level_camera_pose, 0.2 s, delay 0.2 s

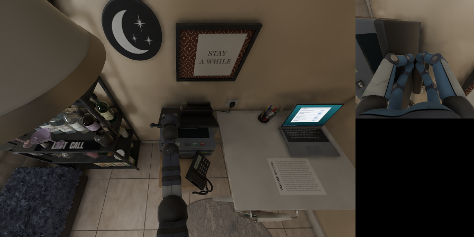R -45 662 412, -5 68 73, 68 -51 53, 11, tips 0 -13 146, 14 0 147, 0 14 146, -14 0 147. Base. Head 0 58. Camera 994, 0 85 53, 100 0 0
R489666353495568573568449553011t500500500i500500500m500500500r500500500 B500500500 E500500

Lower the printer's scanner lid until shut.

R489681344495575566567454558013t500499500i500500501r499500501
